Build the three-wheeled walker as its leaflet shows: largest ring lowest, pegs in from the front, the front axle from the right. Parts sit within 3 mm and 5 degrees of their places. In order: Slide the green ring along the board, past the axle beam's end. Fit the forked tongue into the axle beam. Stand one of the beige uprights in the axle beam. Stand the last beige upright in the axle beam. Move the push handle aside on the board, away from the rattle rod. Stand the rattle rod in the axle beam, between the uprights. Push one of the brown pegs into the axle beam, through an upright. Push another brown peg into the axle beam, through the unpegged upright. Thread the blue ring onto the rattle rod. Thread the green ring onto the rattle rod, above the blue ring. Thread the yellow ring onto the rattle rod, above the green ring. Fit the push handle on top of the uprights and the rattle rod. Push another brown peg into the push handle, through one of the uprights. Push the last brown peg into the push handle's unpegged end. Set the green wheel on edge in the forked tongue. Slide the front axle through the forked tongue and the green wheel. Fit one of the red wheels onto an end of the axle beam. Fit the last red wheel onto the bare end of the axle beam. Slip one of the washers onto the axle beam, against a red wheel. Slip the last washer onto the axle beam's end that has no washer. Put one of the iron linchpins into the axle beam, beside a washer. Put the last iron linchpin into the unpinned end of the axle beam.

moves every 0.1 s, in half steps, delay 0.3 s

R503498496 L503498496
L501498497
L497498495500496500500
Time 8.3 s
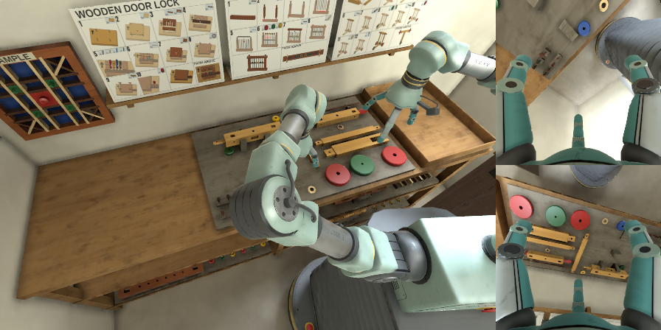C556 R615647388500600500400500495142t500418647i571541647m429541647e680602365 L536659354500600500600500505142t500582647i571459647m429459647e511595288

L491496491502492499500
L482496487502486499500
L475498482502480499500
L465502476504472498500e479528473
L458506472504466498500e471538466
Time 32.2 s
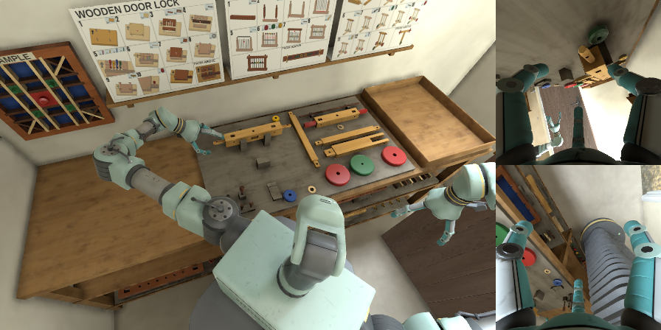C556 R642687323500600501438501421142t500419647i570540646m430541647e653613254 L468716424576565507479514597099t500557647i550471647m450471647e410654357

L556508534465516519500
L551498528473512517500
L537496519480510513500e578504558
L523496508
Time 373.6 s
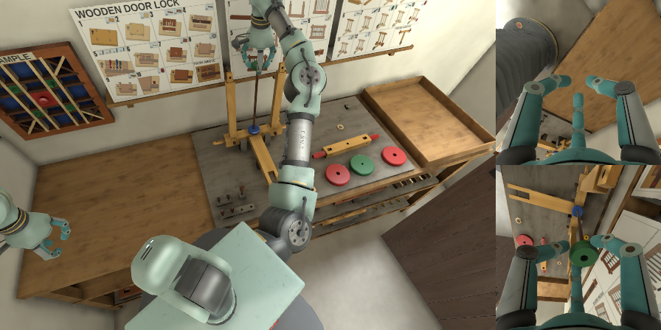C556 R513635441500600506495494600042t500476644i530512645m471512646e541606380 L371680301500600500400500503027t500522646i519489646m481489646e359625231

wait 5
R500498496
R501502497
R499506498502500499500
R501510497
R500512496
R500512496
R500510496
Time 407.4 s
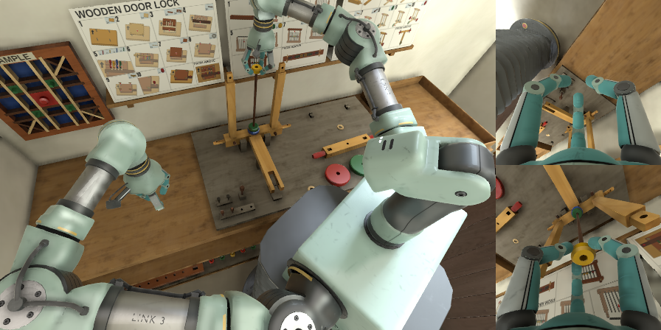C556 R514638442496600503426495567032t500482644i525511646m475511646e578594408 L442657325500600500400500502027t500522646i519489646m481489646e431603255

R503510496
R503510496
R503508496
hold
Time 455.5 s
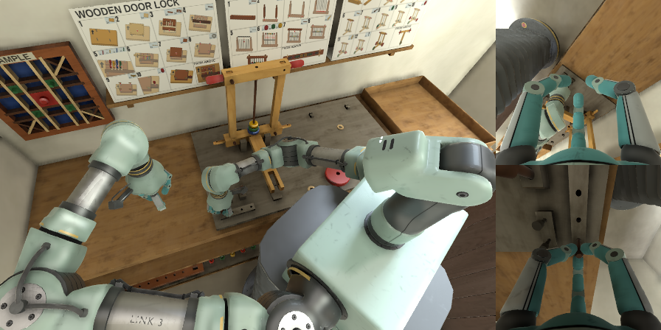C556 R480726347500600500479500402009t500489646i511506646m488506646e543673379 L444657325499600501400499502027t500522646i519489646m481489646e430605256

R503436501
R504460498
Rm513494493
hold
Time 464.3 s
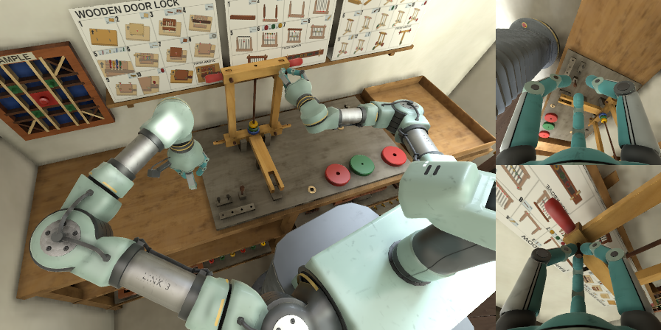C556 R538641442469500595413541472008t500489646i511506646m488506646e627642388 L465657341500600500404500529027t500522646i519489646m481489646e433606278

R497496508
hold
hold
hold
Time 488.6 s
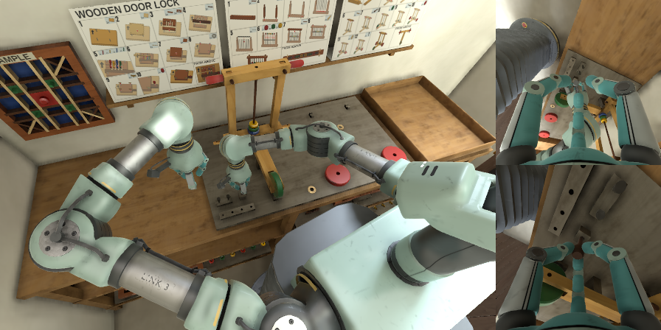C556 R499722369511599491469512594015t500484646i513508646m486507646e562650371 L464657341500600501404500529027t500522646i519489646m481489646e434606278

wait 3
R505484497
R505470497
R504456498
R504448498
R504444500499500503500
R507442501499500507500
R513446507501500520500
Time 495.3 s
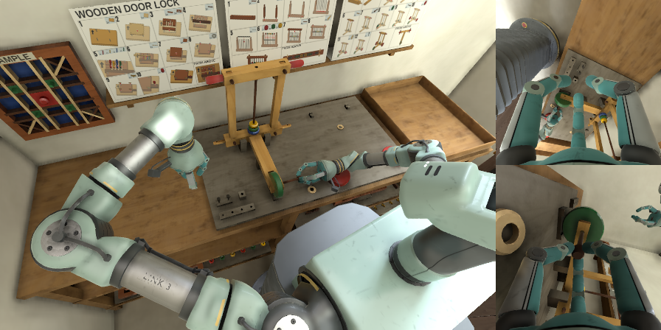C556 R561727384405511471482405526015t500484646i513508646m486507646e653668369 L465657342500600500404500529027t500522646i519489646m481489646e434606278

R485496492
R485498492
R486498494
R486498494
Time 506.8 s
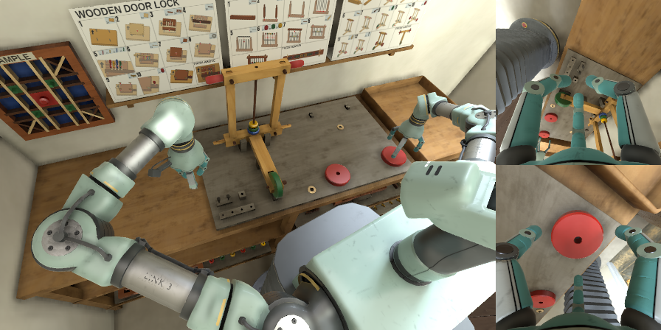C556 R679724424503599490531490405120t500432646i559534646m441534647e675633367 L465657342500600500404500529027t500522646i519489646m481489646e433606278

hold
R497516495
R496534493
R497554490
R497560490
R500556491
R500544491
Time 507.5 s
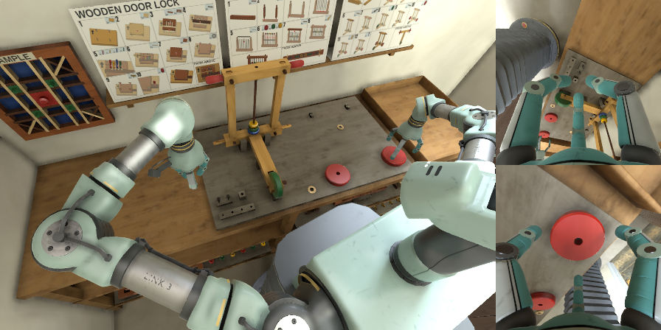C556 R679729424503599490531490405120t500432646i559534646m441534647e674635368 L465657342500600500404500529027t500522646i519489646m481489646e433606278

hold
R500510496
hold
Rt500505500i496497500m503498500
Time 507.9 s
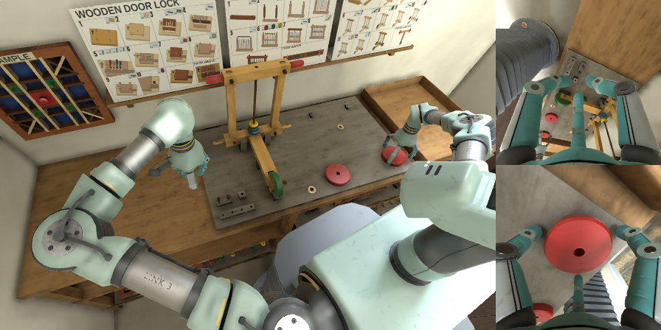C556 R679737423503599490531489405120t500432646i559534646m441534647e671640369 L465657342500600500404500529027t500522646i519489646m481489646e433606278

R498496496t500506500i495497500m504498500
Ri495497500m504498500
Ri495497500m504498500
Ri495497500m504498500
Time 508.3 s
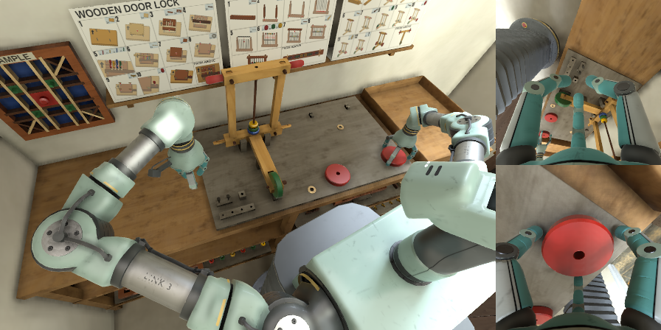C556 R679738423503599490531490405113t500436646i556532646m444533647e671640369 L465657342500600500404500529027t500522646i519489646m481489646e433606278

Rt500502500i499500500m504498500
Rt500499500i498499500m501499500
Rt500505501i489494501m509495501
Rt500513501i480488500m518490500
Rt500518500i475486498m524487498
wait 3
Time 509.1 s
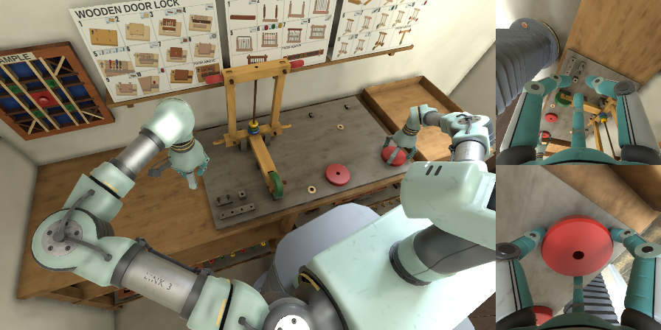C556 R679738423503599490531490405104t500439647i551529646m448529647e671640369 L465657342500600500404500529027t500522646i519489646m481489646e433606278

Ri476486498
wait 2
R499482498
R497466499
R496438502
R496416502
R496390502502500499500
R496372500504502498500
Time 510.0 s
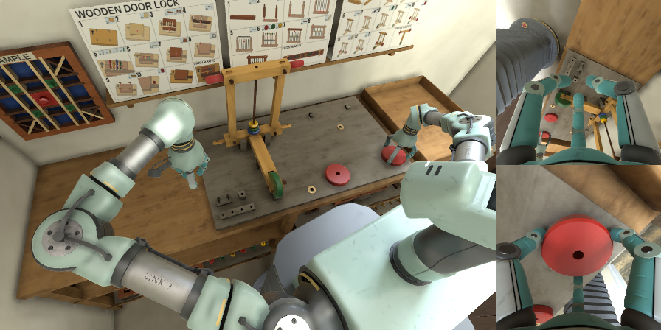C556 R679735423503599490531490405104t500439647i551529646m448529647e672638369 L465657342500600500404500529027t500522646i519489646m481489646e434606278

R498360501503502496500
R499356503
R500354504
R501354502
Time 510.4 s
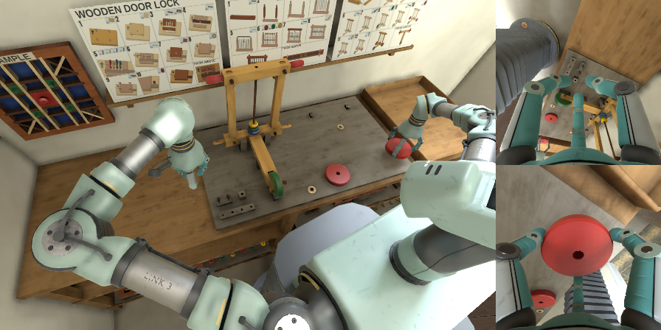C556 R678719424504600491531491405104t500439647i551529646m448529647e679629364 L465657342500600500404500529027t500522646i519489646m481489646e433606278

R500360496498498501500
R498376488497498504500
R498412488
R499450489
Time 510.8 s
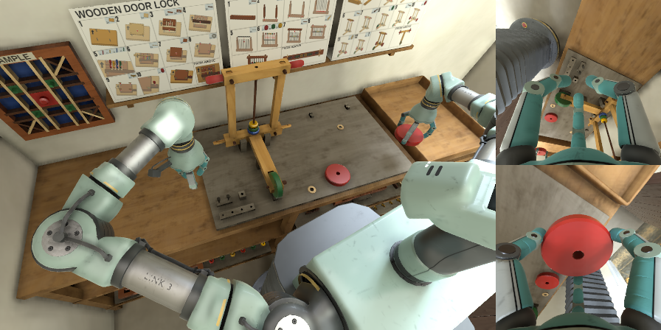C556 R679696425505600492530491405104t500439647i551529646m448529647e683623360 L465657342500600500404500529027t500522646i519489646m481489646e433606278

hold
hold
hold
hold
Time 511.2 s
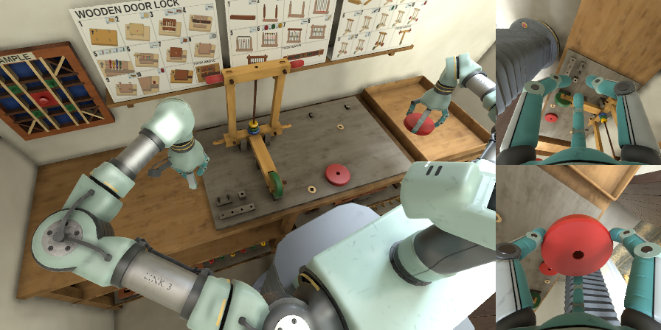C556 R679683424503600491531491405104t500439647i552529646m448529647e684621358 L465657342500600500404500529027t500522646i519489646m481489646e433606278

B500497504
B502487515
B504473531
B507460545
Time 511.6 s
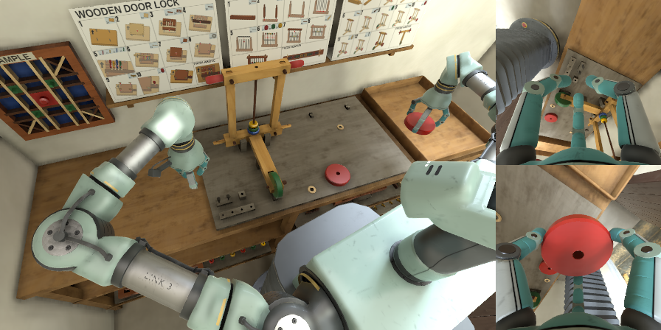C556 R678683424503600491531490405104t500439647i552529646m448529647e684621359 L465657342500600500404500529027t500522646i519489646m481489646e434606278

B509452554
R510506506498500501500 B509449557
B508452555
B507460546
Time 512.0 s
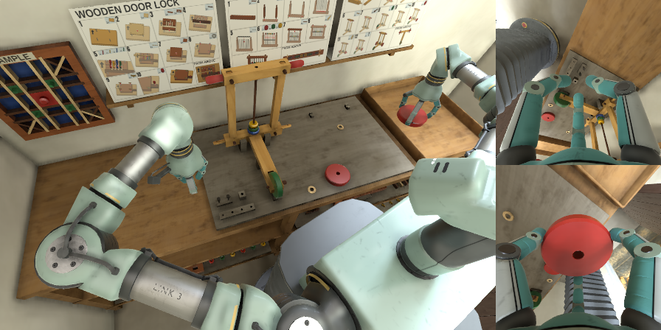C556 R671682440504600492540491409104t500439647i551529646m448529647e683621381 L466657337500600501402500519027t500522646i519489646m481489646e445606272

B505472532
B502487515
R493488488
hold
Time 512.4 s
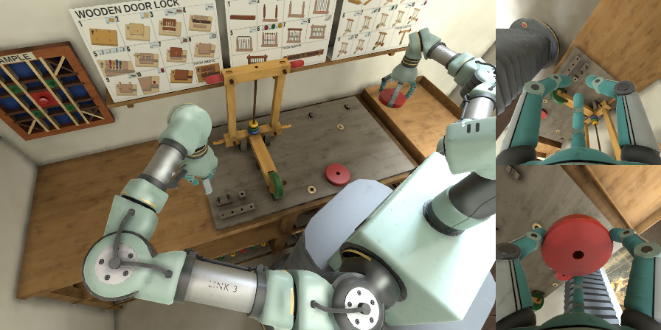C556 R661684467505599491553490416104t500439647i552529646m448529647e681621405 L474656336499600500400499505027t500522646i519489646m481489646e458606265

hold
hold
hold
hold
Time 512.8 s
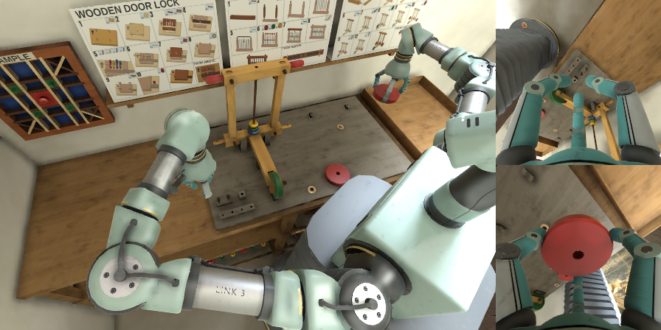C556 R658682467506600492554490416104t500439647i551529646m448529647e680621406 L472657333500600501400500503027t500522646i519489646m481489646e458606265

hold
hold
hold
hold
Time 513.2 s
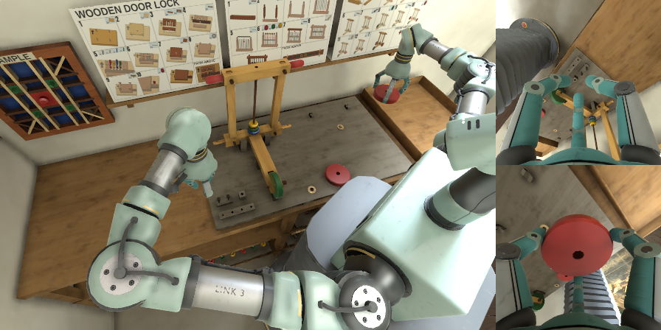C556 R659683468505599491554490416104t500439647i551529646m448529647e680621406 L473657335499600500400499504027t500522646i519489646m481489646e459606266

hold
hold
hold
R500500496 L500504496
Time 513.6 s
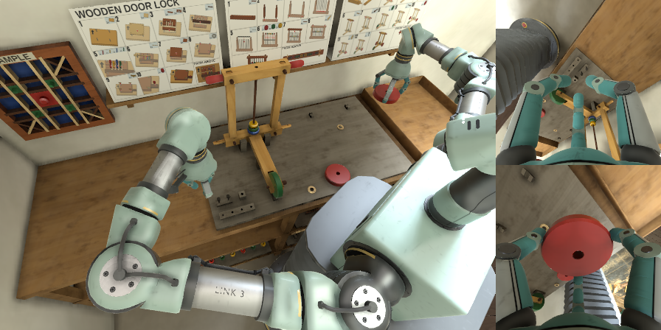C556 R659683468505600492554490416104t500439647i551529646m448529647e680621406 L473657334500600500400500504027t500522646i519489646m481489646e458606265

R500510496e495514503 L499514494e500518504
R499524494e495530503 L499528494e500532504
R500542496e493546504 L500544496e500548504
R500556496e494556506 L501558497e500560504
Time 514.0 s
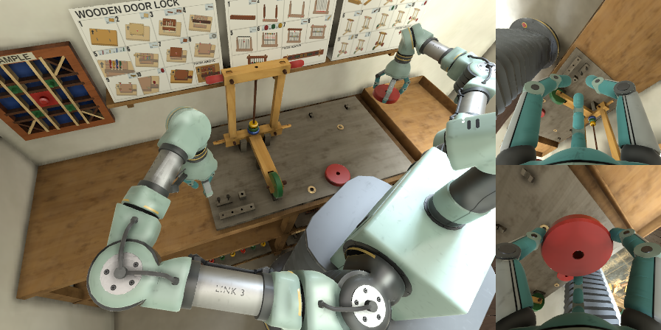C556 R659683468505599491554490416104t500439647i551529646m448529647e680621406 L473657335500600500400500504027t500522646i519489646m481489646e458606265

R499564498e494560506 L499566498e498566505
R499556498e493554504 L501558497e500560504
R501552497e493554504 L500554496e500558504
R500552496e495556503 L500556496e500560504
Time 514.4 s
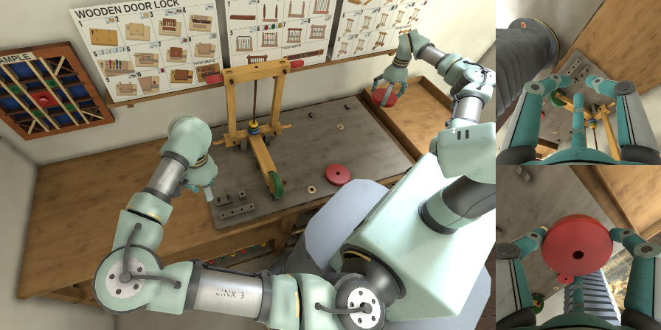C556 R659691468505599491554490416104t500439647i551529646m448529647e680629406 L473665334500600500400500504027t500522646i519489646m481489646e458615265

R500554496e495560503 L500558496e500562504
R500554496e495560503 L500558496e500562504
R501554497i477486498m523487499e493558504 L499556498e500560504
R501552497e493558504 L501556497e500560504
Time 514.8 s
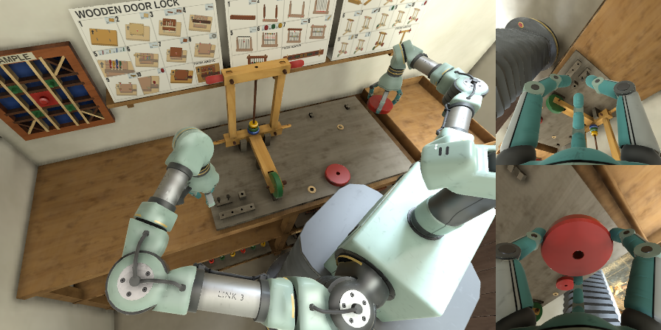C556 R659701468505599492554490416104t500439647i551529646m448529647e680639406 L473675334500600500400500504027t500522646i519489646m481489646e458624265

R501554497e493558504 L501556497e500560504
R500554496e495558503 L501556497e500562504
R498556496e495560503 L500558496e500562504
R498554496e495558503 L500556496e500562504
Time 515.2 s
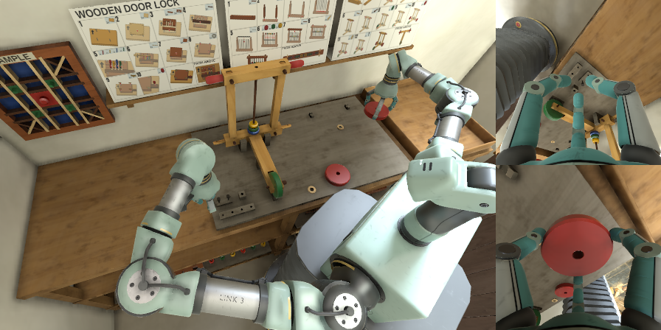C556 R659710468505599491554490416104t500439647i552528646m449529647e680648406 L473684334500600500400500504027t500522646i519489646m481489646e458634265

R500554496e493558504 L500556496e500560504
R501548497e495556503 L501550497e500556504
R501538497e495552503 L499540498e503548505
R501522497e496538502 L499526498
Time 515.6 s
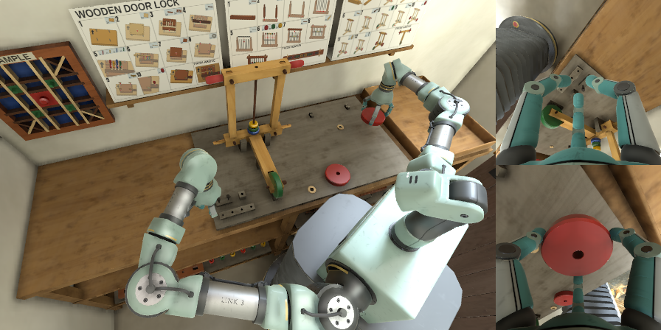C556 R659720468505599491554490416104t500439647i552528646m449529647e680658406 L473694334500600500400500504027t500522646i519489646m481489646e458644265

hold
hold
hold
hold
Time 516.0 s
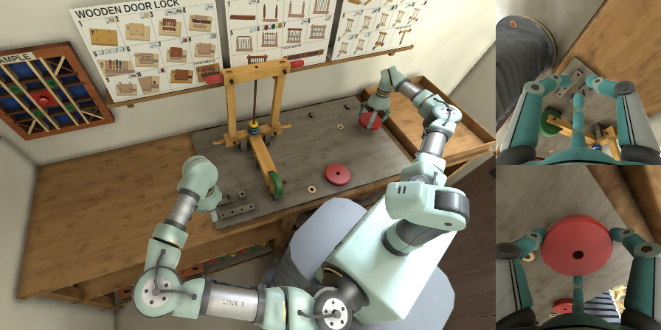C556 R659726468505599491554490416104t500439647i552528646m449529647e680665406 L473700335500600500400500504027t500522646i519489646m481489646e458650265

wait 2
R488496499500496504500
R472494503502492508500
R447490510503486519500
R423486516505480527500
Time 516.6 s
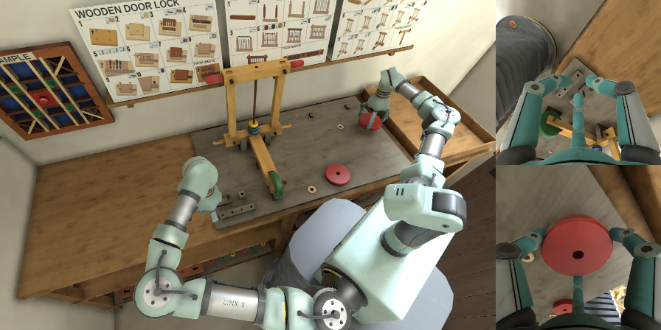C556 R659727468505600492554490416104t500439647i552528646m449529647e680665406 L473700335500600500400500504027t500522646i519489646m481489646e458650265

R406484518505474536500
R398484517506472537500
R396486512507472539500
R398486509506472542500
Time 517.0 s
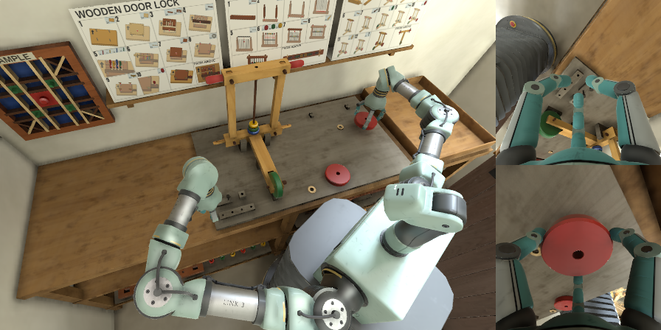C556 R650726470496600493561497421104t500439647i552528646m449529647e677664408 L473700334500600500400500504027t500522646i519489646m481489646e458650265

R400488503507472544500m522486498
R402488498507474544500
R401488493507474544500
R404490490507476544500
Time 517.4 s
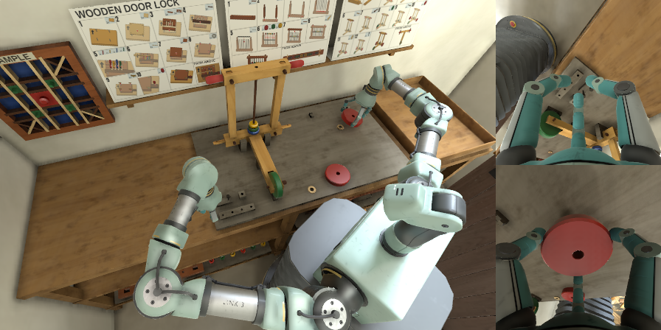C556 R633724473475597494572514432104t500439647i552528646m449529647e673665410 L473701335500600500400500504027t500522646i519489646m481489646e458650265

R407492486507476544500
R411494481507476544500
R414494478507476544500
R416496474508478545500
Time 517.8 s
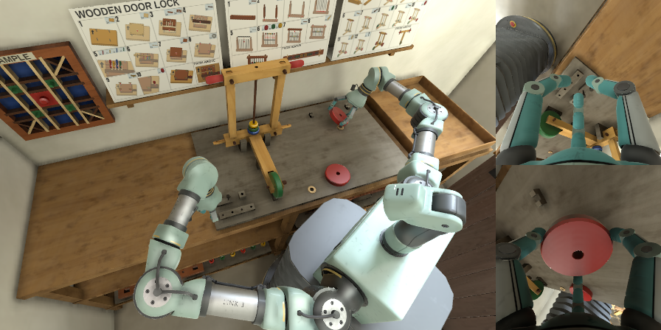C556 R616723472454589492575534444104t500439647i552528646m448529647e671667412 L473700334500600500400500504027t500522646i519489646m481489646e458650265

R419496470508478545500
R422498469508480545500
R427500464508480545500
R428502461508480545500e487524505
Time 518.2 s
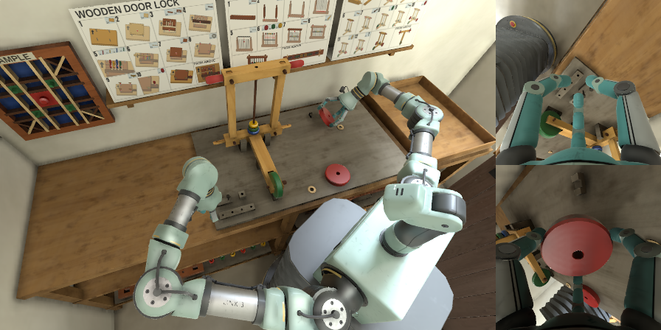C556 R602722469435575488571554455104t500439647i552529646m448529647e670670412 L473701334500600500400500504027t500522646i519489646m481489646e458650265

R433502459510480545500
R435504458511480546500
R440506455511482546500
R443508453511482546500
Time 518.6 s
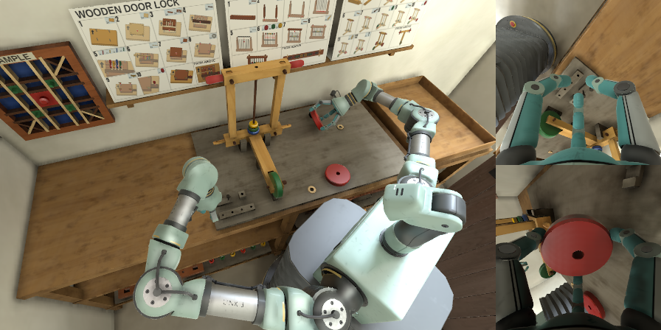C556 R589722463420558482560572465104t500439647i552529646m448529647e669674413 L473700334500600500400500504027t500522646i519489646m481489646e458650265

R447508451513482545500
R450508452513482545500
R456510451514484544500
R460510453513486543500
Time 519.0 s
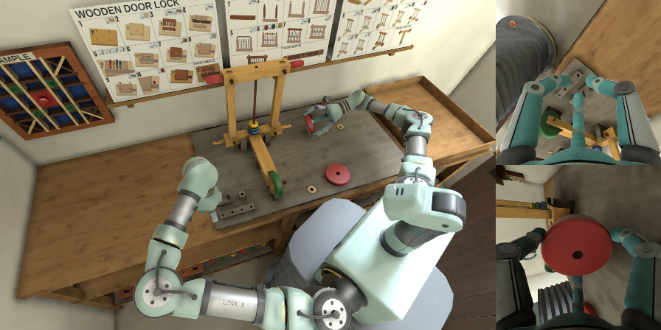C556 R579723457410538476543587476104t500439647i552529646m448529647e667680413 L473701334500600500400500504027t500522646i519489646m481489646e458650265

R471508461511490535500
R478504471507492526500
R488500481
hold
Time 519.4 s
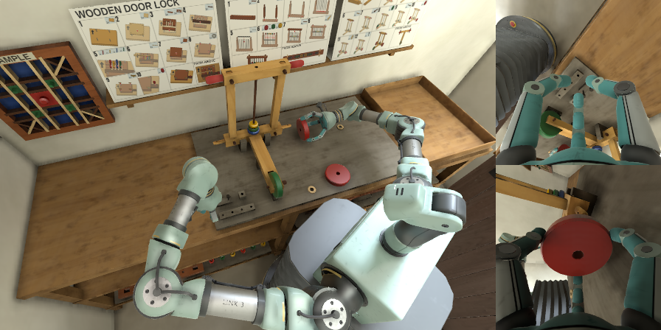C556 R572725449406518470523596486104t500439647i552529646m448529647e664688413 L473701334500600500400500504027t500522646i519489646m481489646e458650265

R499496494501498502500
R500496496
hold
hold
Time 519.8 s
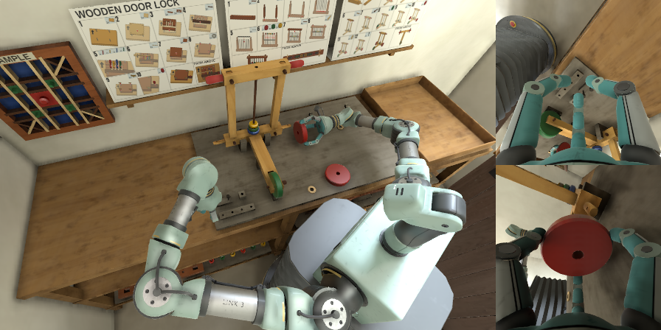C556 R570725447406510468515598488104t500439647i552529646m448529647e663690413 L473701334500600500400500504027t500522646i519489646m481489646e458650265

R495498512
R490500528
R486502541501502502500
R483502545
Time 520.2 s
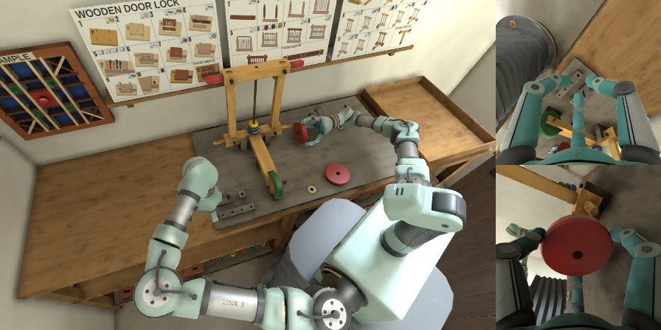C556 R570725447406510468515598488104t500439647i552529646m448529647e663690413 L473701334500600500400500504027t500522646i519489646m481489646e458650265

R483500545499502503500
R483500545
R487500539
R487500532
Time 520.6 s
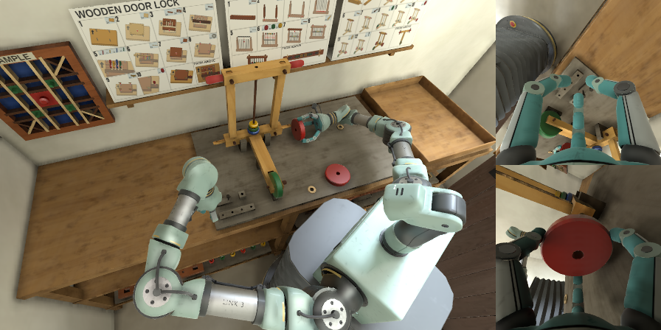C556 R567726454406509468514598488104t500439647i552529646m448529647e654693415 L473701335500600500400500504027t500522646i519489646m481489646e458650265

R492498520
hold
hold
hold
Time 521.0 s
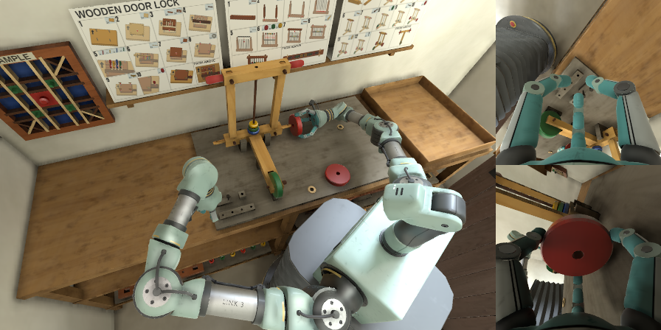C556 R565727460406509468513598488104t500439647i552529646m448529647e644695417 L473701335500600500400500504027t500522646i519489646m481489646e458650265

hold
R500496496500502500500i476487498m523488498
R496496493501502502500
R494494492
R490494489501502502500
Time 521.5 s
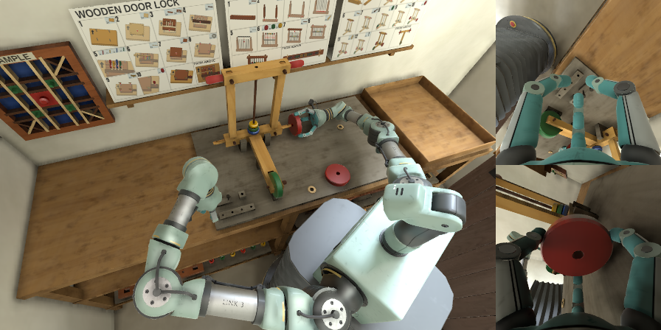C556 R565727461406509468513598488104t500439647i552529646m448529647e643696417 L473701334500600500400500504027t500522646i519489646m481489646e458650265

R488494490
R486496491
R486496491
R485496492
